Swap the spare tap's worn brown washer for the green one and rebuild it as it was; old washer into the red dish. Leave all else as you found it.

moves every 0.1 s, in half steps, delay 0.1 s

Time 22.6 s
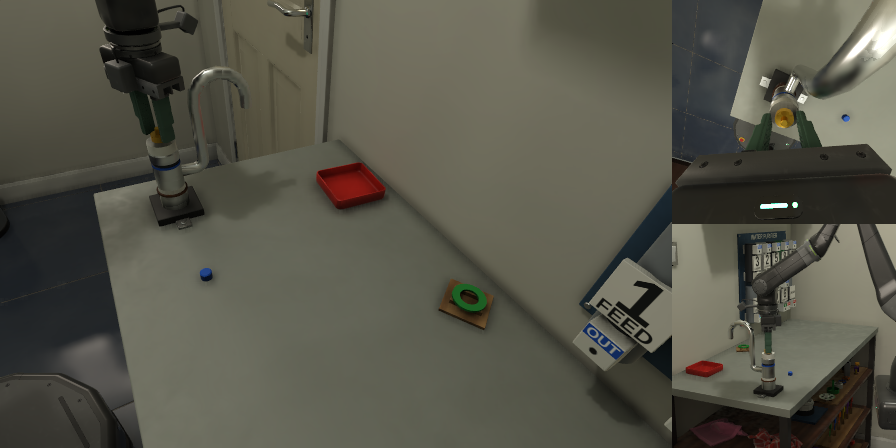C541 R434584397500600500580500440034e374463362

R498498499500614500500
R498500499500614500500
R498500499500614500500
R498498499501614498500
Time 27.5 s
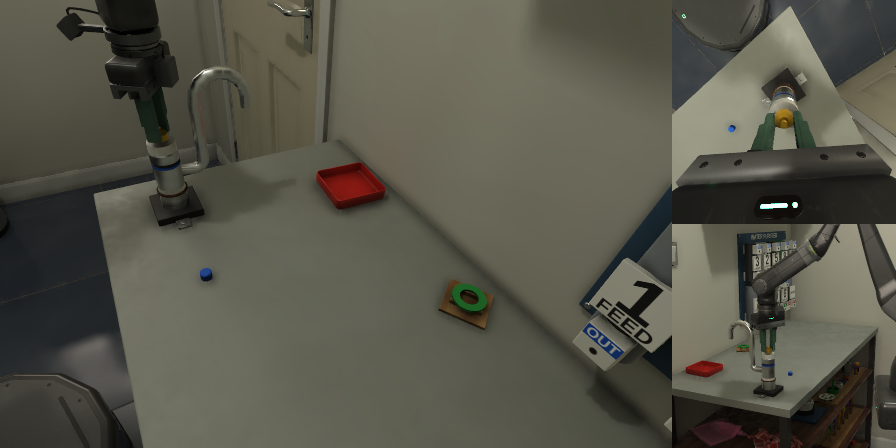C541 R434584397500600500503500600025e374463362

R498498499500590500500
R498498499500610500500
R498500499500614500500
R498500499500614500500
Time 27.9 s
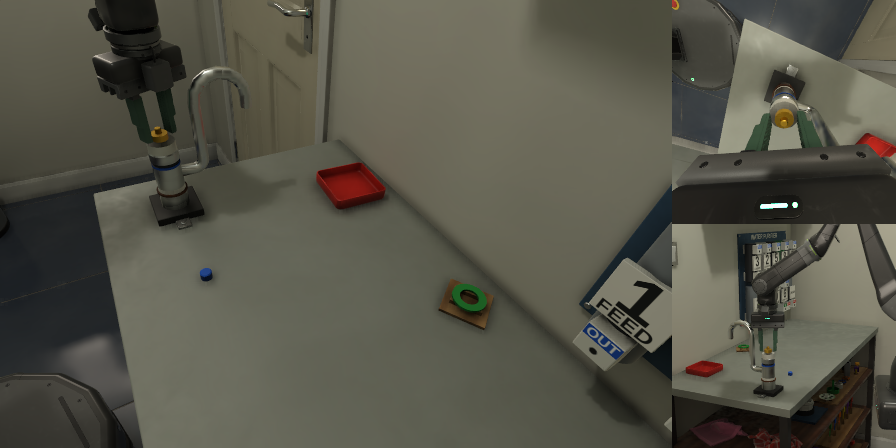C541 R434584397500600500564500577035e374463362

R497498498500614500500
R498498499500616500500
R498498499500616500500
R498500499500614500500
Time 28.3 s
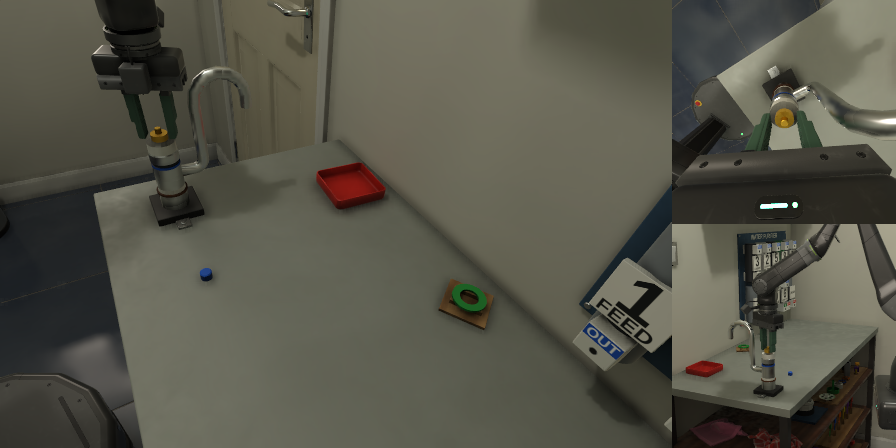C541 R434584397500600500600500500035e374463362

R498500499500614500500
R498498499500614500500
R498498499500614500500
R498498499500614500500
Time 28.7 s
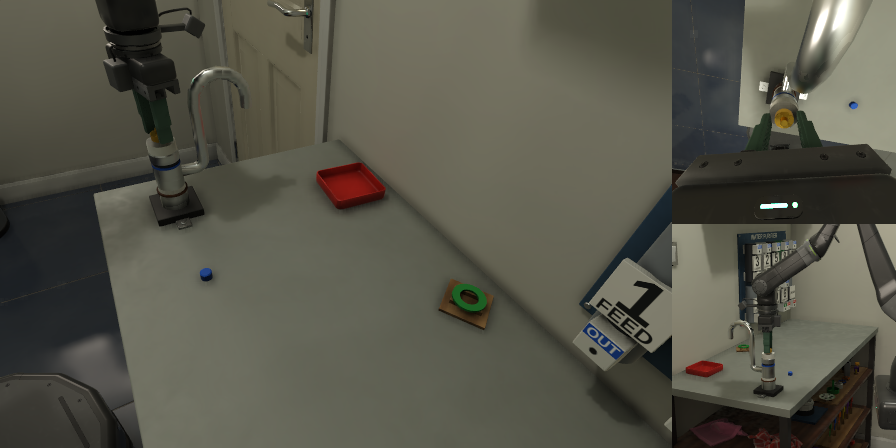C541 R434584397500600500565500424035e374463362

R498500499500614500500
R498498499501614498500
R497498498501616498500
R497498498500616500500
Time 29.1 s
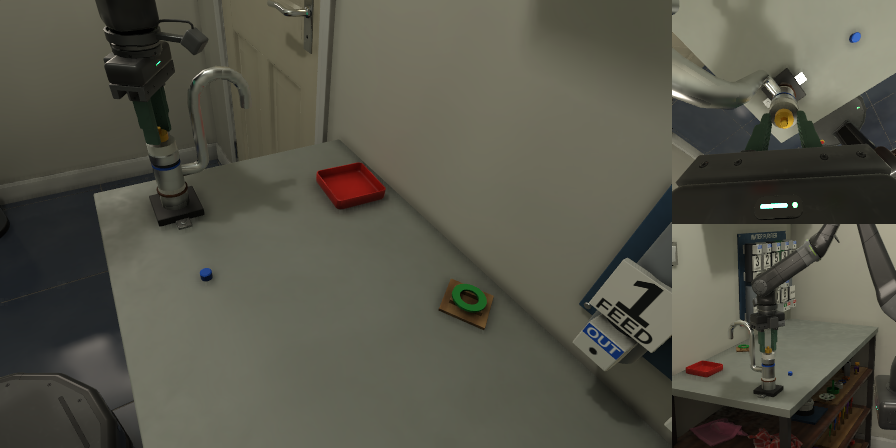C541 R434584397500600500485500401035e374463362

R498500499500614500500
R500500500500614500500
R498498499500614500500
R498498499501614498500
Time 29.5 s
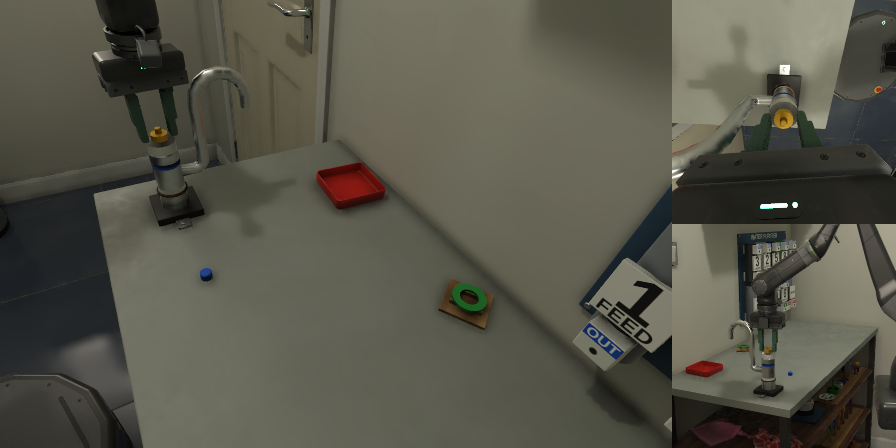C541 R434584397500600500415500448035e375464362

R498498499501614498500
R498498499500614500500
R498500499500606500500
R498500499500566500500
